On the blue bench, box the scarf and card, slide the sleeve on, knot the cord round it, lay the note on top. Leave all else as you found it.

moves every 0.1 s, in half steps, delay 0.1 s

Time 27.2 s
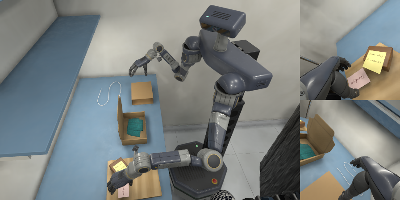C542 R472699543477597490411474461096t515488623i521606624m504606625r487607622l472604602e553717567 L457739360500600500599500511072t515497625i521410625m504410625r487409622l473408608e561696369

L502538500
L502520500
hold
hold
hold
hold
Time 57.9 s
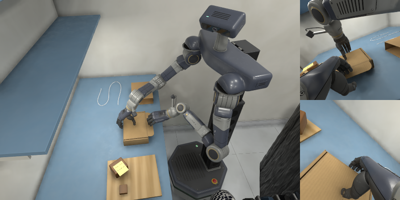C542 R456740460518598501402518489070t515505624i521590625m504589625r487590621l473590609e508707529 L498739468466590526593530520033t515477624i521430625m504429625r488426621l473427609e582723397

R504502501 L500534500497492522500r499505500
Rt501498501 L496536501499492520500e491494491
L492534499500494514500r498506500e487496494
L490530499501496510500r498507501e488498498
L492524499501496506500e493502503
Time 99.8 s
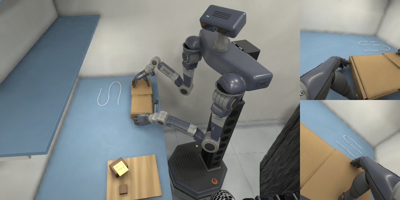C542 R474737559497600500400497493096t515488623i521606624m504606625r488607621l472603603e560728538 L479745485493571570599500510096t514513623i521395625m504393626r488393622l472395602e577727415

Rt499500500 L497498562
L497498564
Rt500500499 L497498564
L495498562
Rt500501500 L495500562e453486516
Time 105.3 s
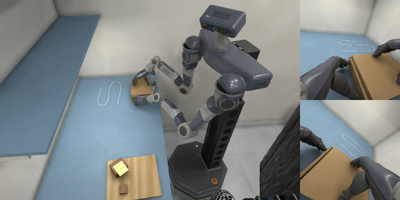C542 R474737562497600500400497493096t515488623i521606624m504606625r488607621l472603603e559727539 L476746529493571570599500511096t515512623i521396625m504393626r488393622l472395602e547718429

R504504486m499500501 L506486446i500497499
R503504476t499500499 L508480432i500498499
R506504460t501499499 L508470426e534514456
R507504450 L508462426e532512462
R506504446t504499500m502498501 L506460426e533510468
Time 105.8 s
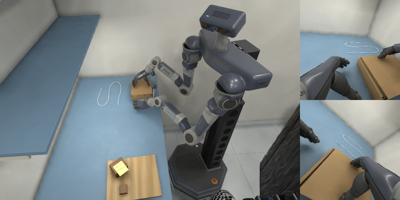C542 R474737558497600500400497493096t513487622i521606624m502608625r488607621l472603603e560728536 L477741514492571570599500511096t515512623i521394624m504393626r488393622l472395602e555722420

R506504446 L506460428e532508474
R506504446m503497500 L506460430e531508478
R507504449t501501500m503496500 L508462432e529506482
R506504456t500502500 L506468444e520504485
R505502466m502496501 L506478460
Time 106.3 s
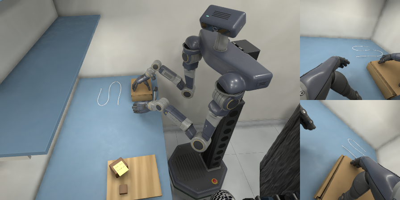C542 R475737545497600500400497493096t516486622i521606624m504608625r488607621l472603603e563728530 L479730495492571570599500511096t515512623i521394624m504393626r488393622l472395602e564724413

R505498480t502502501m502497501 L503488480
R503490492t502504502
R502472498t500502501
R502456500t499500501m499501500
R502452500t498498500m498502500
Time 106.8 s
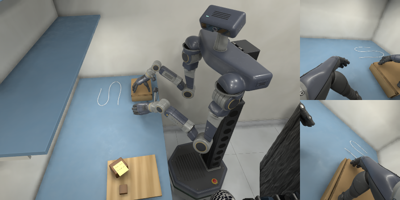C542 R475734541498600500400498493096t517490623i521606624m506604626r488607621l472603603e563728531 L479727489493571570599500511096t515512623i521394624m504393626r488393622l472395602e566724412

R502456498e473494551
R502474498
hold
hold
hold
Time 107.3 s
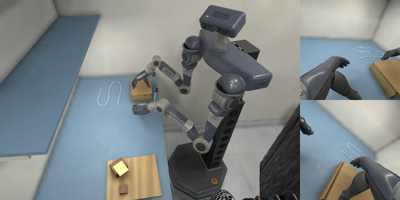C542 R475726541498600500400498493096t515488623i521606624m504606626r488607621l472603603e558727540 L479727489493571570599500511096t515512623i521394624m504393626r488393622l472395602e566724412

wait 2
Ri499500500m500494500r500498500
Ri497500500m500469494r500480501l500493503
Ri495500500m501445474r501448487l503466505
Rm502449456r502437458l507440486
Ri497500500m503470459r502456448l506446460
Rm502491476r502484459l505471455
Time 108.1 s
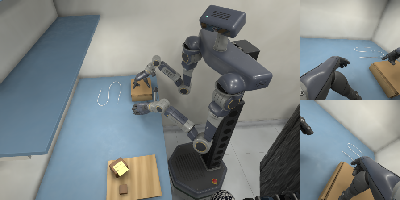C542 R475726541498600500400498493076t515488623i517604624m504553602r488556608l474567608e558727540 L479727489493571570599500511096t515512623i521394624m504393626r488393622l472395602e566724412

hold
Rm500499495
Rr500500498
Rl501500498 Lm500501500
Rm500500499 Li499500500m500513500r500506501l500501501
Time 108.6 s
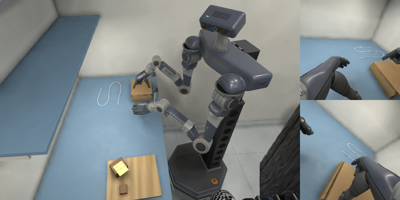C542 R475726541498600500400498493072t515488623i515605624m506544575r490540567l479538563e558727540 L479727489493571570599500511096t515512623i521394624m504393626r488393622l472395602e566724412

Rl501500498 Li497500500m500542489r500531498l501518507
Li495500500m501557466r501561475l505549501
Rl500500499 Lm502546452r502558449l507563475
Li497501500m502522461r500534451l505545454
Lm501505481r500506470l502518460
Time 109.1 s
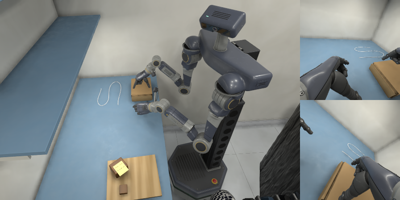C542 R475726541498600500400498493072t515488623i515605624m506544575r490540566l479538561e558727540 L479727489493571570599500511075t515512623i517394624m505451595r489453599l477444603e566724412

Rl500501499 Lm501501494r501500489l500500480
Lm500500498r500499496l501500496
Lr501500498l501500498
R500498498t501508501i500492501 L501498496500500502500t500496501i500509502r501500499l501500497
R492498497500498500500t501515501i500484500 L497494479493502505500t500488501i500517499l500499497
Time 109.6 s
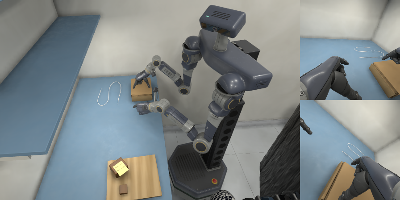C542 R475726541498600500400498493072t515488623i515605624m506544575r490540566l479539560e558727540 L479727489493571570599500511072t515512623i515395624m506456575r490460567l479462563e566724412

R481498493t500515499i500484497 L492490458485506506500i500516497r500500499
R467500489500496500500t500512494i500486489 L485484435474510510500t500488499i500512490
R458500486500494500500t500511487i501487483 L479480420466512513500t500490494i501512484
R454500485500494500500t501511485i501489487 L478480412464512515500t500488487i501511487
R453500487500494500500t501511488i501490493 L478480412464514515500t500488484i501510492e482480455
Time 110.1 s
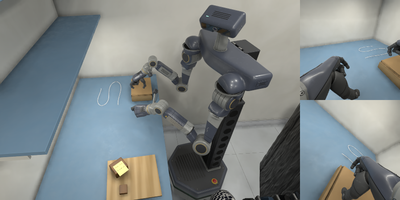C542 R468726539498600500401498490039t516508619i516581615m506544575r490540566l479539560e552726546 L475724476491582556600509503044t516496623i515418615m506456575r490460566l479461560e563723407

R453500487500496500500t501513494i501490499 L480480412464514515500t501489487i501510498e482476453
R453500487500496500500i501490500 L480480412464512515500t501488494i501511500e486476456
R455500488500494500500t501510499i501495500 L480480412464514515500t501490498i501505500
R455502488500494502500t500503499i500498499l500500499 L480480412466514515500t500492500i500500499
R456506486500496502500t500504497i501492496m500500498r500501498l500500498 L480486410470514514500t500497498i501505497m500500498r500500499l500500499
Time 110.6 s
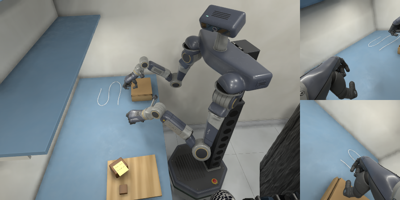C542 R454726535500600500401500484015t517525607i517566608m506543574r490540566l479539560e541721554 L469719450483595527596522484018t517478607i517434608m506456575r490460566l479461560e560717395

R458512486500496500500t500499500i500498500m500500499r500501500l500500499 L483490409476516511500t500503499i500503500m500500499r499500500l501500500
R459518488500496500500t500501500m500500501 L487492405483520508500t500499500i500502501r499500500
R461524488500496502500t500503500i500497500m500500501r499500500 L489496404489522505500t501497501m500500501r500500501
R465528491500496502500t501511496i502489495m500500497r500500497l500501498 L492500402493522503500e512474455
R467532491500496500500t501501500i500501500m500501500r500499500l500500501 L492502402498524502500t500498499i500503499
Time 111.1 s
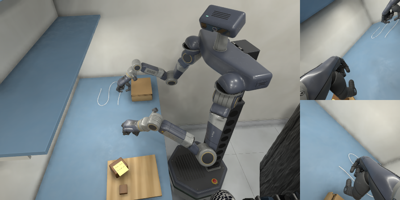C542 R442731532500600500402500480010t517529606i518563607m506543574r490541566l479539559e533717556 L463717423477597511590526463013t517474606i518435608m506456573r490460566l479461560e562711385

R469534492t500498501i499505502m500500501r500500501e483490504 L493504404500524500500t501491496i502510496m500500498r500500497l500500498
R471536490500498500500 L493504404500524500500t500499500i500500501m500500501r500500499l499500500
R471538492500496502500 L493504404500524500500i500497501m500500501l500501500
R471534492 L493502408500524500500r500500501l500500501
R477526495 L494502426500520502500r500500501
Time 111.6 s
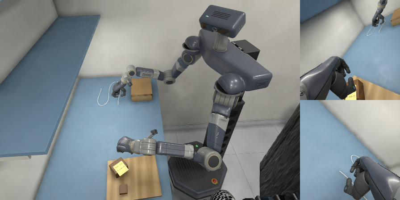C542 R432741529500600500403500477009t517530606i518564608m506543574r490540566l478539560e528715556 L461718396479597515579526444007t518469606i518438607m506457574r490460565l478461559e562703375

R484520496500498500500 L495500447500514502500
R494510499 L500500474498508500500
L503498494
hold
hold
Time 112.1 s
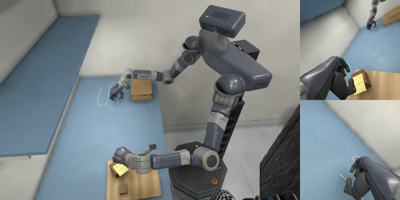C542 R428746528500600500403500476010t517530606i518564608m506543574r490540566l478539560e526714555 L459719384481597517572526435010t518471606i518435608m506457574r490460566l478461560e558697372

R502526500
R500550500
R502550500
R502534500
R502516500
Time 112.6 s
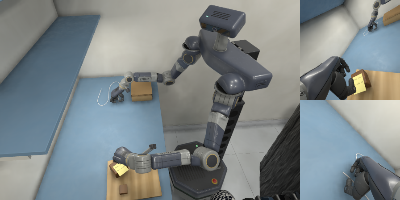C542 R428754528500600500403500476010t517530606i518564608m506543574r490540566l478539560e528716553 L459719384481597517572526435010t518471606i518435608m506457574r490460566l478461560e558697372

hold
R504504501
L500500500
Ri500501501
Rt500504500i500497501
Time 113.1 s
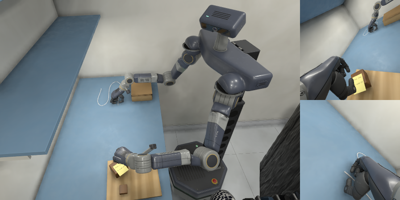C542 R428756528499600500403499476009t517530606i518564607m506543574r490540566l478539560e528716553 L459719384481597517572526435010t518471606i518435608m506457574r490460566l478461560e558697372

Ri500496501
hold
Rt500503501i500496501
Ri500496501
Rt500502500i500496500
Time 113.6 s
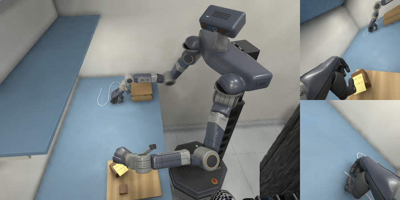C542 R428756528499600500403499476004t517534606i518560607m506543574r490540566l478539560e528716553 L459719384481597517572526435010t518471606i518435608m506457574r490460566l478461560e558697372

Rt500502500i500495500
Rt500502500i500495500
Rt500502500
Rt500503500i500496500
Rt500503500
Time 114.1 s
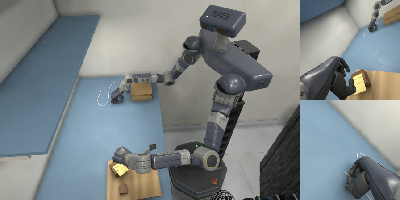C542 R428755528499600500403499476000t517537606i519554607m506543574r490540566l478539560e528716553 L459719384481597517572526435010t518471606i518435608m506457574r490460566l478461560e558697372

Rt500504500
Rt500504500i500496500
Rt500504500
Rt500505500
Rt501505497i501496498m500500499r500500499l501500499
Rt502509494i502492495m500500497r500500497l501500497
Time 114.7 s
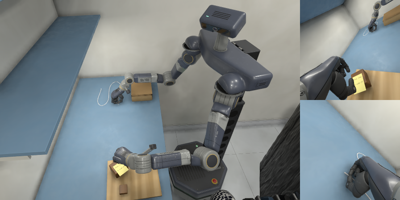C542 R428755528499600500403499476000t517540608i519552608m506543574r490540566l478539560e528716553 L459719384481597517572526435010t518471606i518435608m506457574r490460566l478461560e558697372

Rt502513491i503488492
Rm500500497r500500497l501500497
R504500501t501513492m500500497r500500497l501501497
R504492501m500500497
R502478502m500500497r500500497l500500498
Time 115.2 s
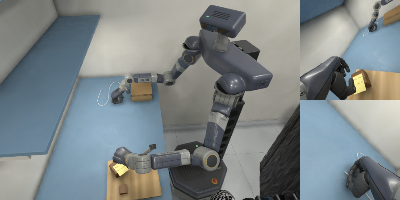C542 R428755528500600500403500476000t517540607i519552608m506543570r490540562l479540555e528716553 L459719384481597517572526435010t518471606i518435608m506457574r490460566l478461560e558697372

R502468502m500500497r500501497l500500498
R504478501m500500497l500500498
R502490500m500500497r500501497l500501498
Rm500500497l500501498
Rm500501498r500501498
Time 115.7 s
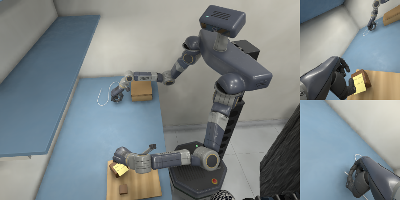C542 R428751528500600500403500476000t517540607i519552608m507543565r490541558l479540552e527715553 L459719384481597517572526435010t518471606i518435608m506457574r490460566l478461560e558697372

Rl500501499
Rm500501499r500501499
R502500502m500501499r499501499
hold
hold
Rr500501500
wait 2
R507496479
R511494453500498500500
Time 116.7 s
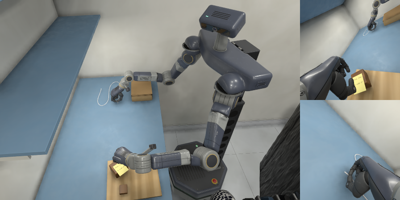C542 R428751528500600500403500476000t517540607i519552608m507545563r490543556l478541551e527715554 L459719384481597517572526435010t518471606i518435608m506457574r490460566l478461560e558697372

R513494425500494500500e490500486
R516494403500492500500e484498482
R523492396500492500500e485500476
R529492397500490500500e488502474
R538494402500488500500e493504475
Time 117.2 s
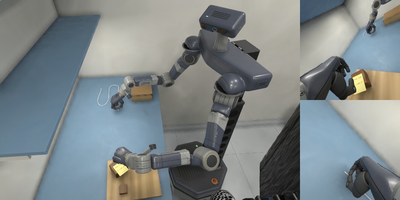C542 R433749504500600500405500470000t517540607i519552608m507545563r490543556l478541551e525716549 L459719384481597517572526435010t518471606i518435608m506457574r490460566l478461560e558697372

R549496408500484500500e501506478
R560496416498480500500e509510481
R568498419498478500500e512512484
R572500421500478500500e512512484
R573500424500478500500e510508483
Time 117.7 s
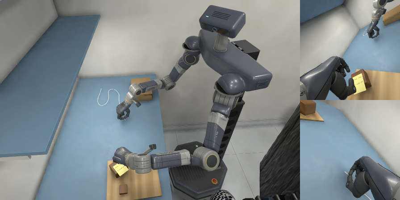C542 R448748479500600500411500454000t517540607i519552608m507545563r490543556l478541551e526718543 L459719384481597517572526435010t518471606i518435608m506457574r490460566l478461560e558697372

R573498424500478500500 L502498502
R573498424500478500500
R571500423498476500500
R571500425498476500500
R573498426500478500500
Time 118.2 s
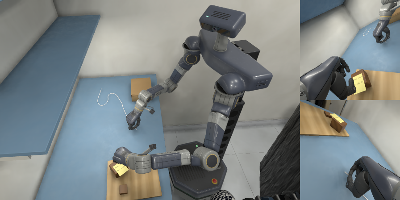C542 R468749457500600500424500435000t517540607i519552608m507545563r490543556l478541551e529721538 L459719384481597517572526435010t518471606i518435608m506457574r490460566l478461560e558697372

R573498424500478500500
R571500423500478500500e475490474
R571500425498478500500
R571500425498478500500
R571500425500478500500
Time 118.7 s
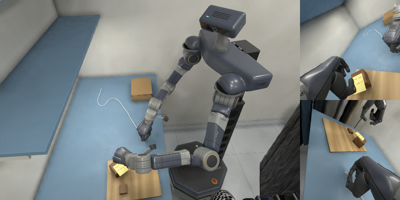C542 R488749436500600500439500421000t517540607i519552608m507545563r490543556l478541551e525719530 L459719384481597517572526435010t518471606i518435608m506457574r490460566l478461560e558697372

R569504429500480500500
R561510438498482500500
R538516461498490500500
R516518486
R504512501
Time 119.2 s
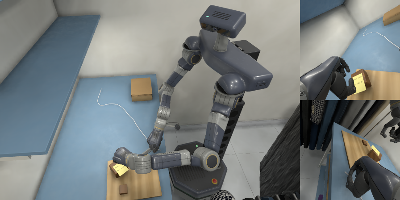C542 R502752419499600500452500412000t517540607i519552608m507545563r490543556l478541551e521717519 L459719384481597517572526435010t518471606i518435608m506457574r490460566l478461560e558697372

R502504502
hold
R502498502500498500500
hold
R502498502500500500500
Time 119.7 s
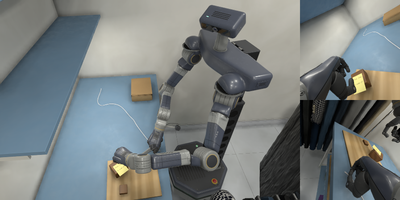C542 R502753419500600500452500412000t517540607i519552608m507545563r490543556l478541551e522717519 L459719384481597517572526435010t518471606i518435608m506457574r490460566l478461560e558697372

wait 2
Rt501508494i501494495m500500502r500499502l500499501
Rt501498498i500505499m500499504r500498506l501499503
Rt500491499i498512500m500499509r500498505l501498507
Rt500489501i498513501m500499506r500498507
Ri499509501r500499505
Rt500496500m500500502r500499503l500500502
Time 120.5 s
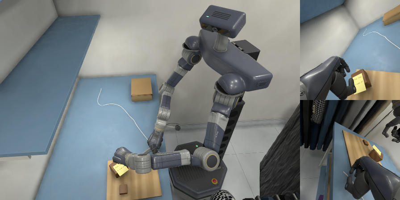C542 R502753419500600500452500412005t518533606i518562608m507544570r490541562l479539557e522717519 L459719384481597517572526435010t518471606i518435608m506457574r490460566l478461560e558697372

Rm500500504r500500502l500500502
R502496502
R502480502
R499460506e480488497
R489444519500502500500
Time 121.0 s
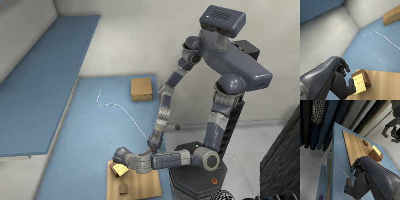C542 R503751419500600500452500412010t518529606i518565608m507544574r490540566l479539560e521717519 L459719384481597517572526435010t518471606i518435608m506457574r490460566l478461560e558697372

R477438535500506500500 L501498504
R461456559500508500500 L503502519500494500500
R446480579500510500500 L507508533500488498500
R443490587500510500500 L513516550499482494500e523524511
R443490587500510500500 L515522565497478493500e526528516
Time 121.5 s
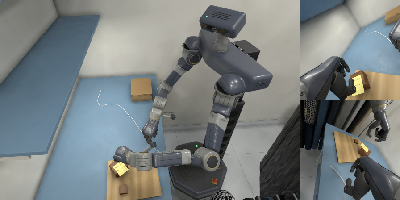C542 R494739431500600500447500415010t518529606i518565608m507544574r490540566l479539560e520717526 L460720387481597516575525439010t518471606i518435608m506457574r490460566l478461560e560700373

R443492589500512500500 L514522569497476493500
R443494589500512500500e516506543 L514522571499476494500
R441492587502510500500e511502538 L514522571499476494500
R441492587502510500500e510500532 L514522569499476494500
R441492587500512500500 L516522569499476494500
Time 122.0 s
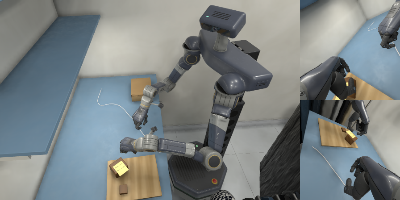C542 R477737456500600500438500421010t518529606i518565608m507544574r490540566l479539560e526719539 L464727405484598510588519457010t518471606i518435608m506457574r490460566l478461560e566709379

R441492587500512500500 L516522569499476494500
R441496587500512500500 L514522569497476493500
R441500587500512500500 L513524568497476493500
R444504585502512500500 L514524569499476492500
R444510585502512500500e496488528 L515524567499476492500
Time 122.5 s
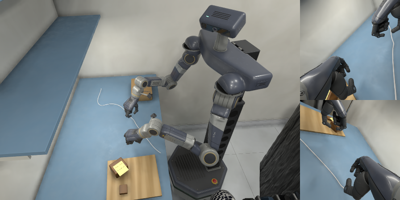C542 R461736480500600499430499429010t518529606i518565608m507544574r490540566l479539560e529719546 L468733424488599505597513478010t518471606i518435608m506457574r490460566l478461560e566716389

R442514585500510500500 L515522567497476493500
R444518585500510500500 L515522567497476493500
R444520583500512500500 L514524569499476494500e470502528
R444520583500512502500 L515524567499474494500
R444520583502510502500 L513522564499474494500
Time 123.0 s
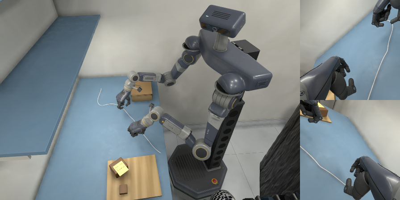C542 R444741503501600500422500437010t518529606i518565608m507544574r490540566l479539560e528716552 L472740443495600502600505501010t518471606i518435608m506457574r490460566l478461560e560718398

R446520581500510500500 L513522564499476494500
R456514565500510500500 L513516552499482496500
R469510544 L509512536498488498500
R487504520502504502500 L506506517500492498500
R499500504
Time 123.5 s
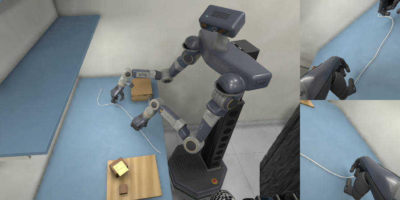C542 R431746523501600500418500443010t518529606i518565608m507544574r490540566l479539560e524712556 L475746458499600499598501520010t518471606i518435608m506457574r490460566l478461560e552718407

R502498498
hold
hold
hold
R503498496
hold
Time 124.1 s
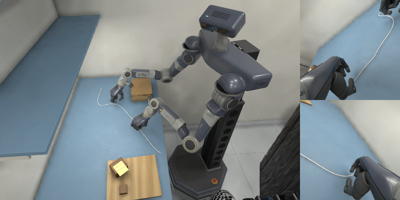C542 R430746524500600500417500445010t518529606i518565608m507544574r490540566l479539560e524712556 L475746459500600500598500521010t518471606i518435608m506457574r490460566l478461560e551718408

hold
hold
R501524494500492500500 L502526500
R499550492500486500500 L500550498500502500500
R499550494 L500550498e514506498
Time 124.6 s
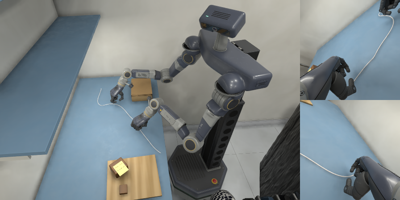C542 R430748523500600500418500442011t518529606i518565608m507544574r490540566l479539560e524712556 L475748459500600500598500521010t518471606i518435608m506457574r490460566l478461560e552718408

R500534498500498500500 L502534498
R502516498 L504516499
L504504499
Li499500501
Rt500500501
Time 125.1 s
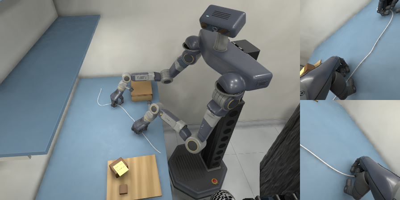C542 R429756522500600500421500439010t518529606i518565607m507544574r490540566l479539560e524713554 L475756459500600500598500521009t518470606i518435607m506457574r490460566l478461560e555719408

Rt500504501i500497501 Lt500496501i500503501
Ri500496501 Li500504501
Rt500504500i500496501 Lt500496500
Rt500503500i500496501 Lt500497500i500504500
Ri500496501 Li501505500
Ri500496500
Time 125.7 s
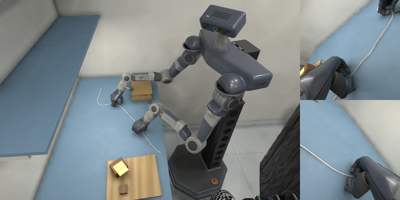C542 R429756522500600500421500439004t517533606i518561607m507544574r490540566l479539560e524713554 L475756458499600500598501521003t518466606i518439607m506457574r490460566l478461560e555719408

Rt500502500i500496500 Lt500498500i500504501
Rt500502500i500496501 Li500504501
Rt500503500i500496501 Lt500498500i500504501
Ri500496501 Lt500497500i501504500
Rt500503500i500496500 Li501504500
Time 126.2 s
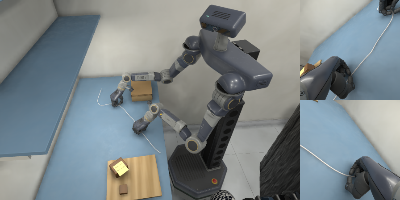C542 R429755522499600500421499439000t517537606i519555607m507544574r490540566l479539560e524713554 L474756458499600500598501521000t518463606i519446607m506457574r490460566l478461560e555719408

Rt500503500i500496500 Lt500496500i500504500
Rt500504500i500496500
Rt500504500 Lt500499500i500501500
Rt500500499i500500501 Lt501496497i501504498m500500499r500500499l500500499
Rt501505497i501495498m500500499r500500499l500500499 Lt501492495i502508496m500500497r500500497l501500497
Rt501509494i502491495m500500497r500500497l501500497 Lt501488493i502511494
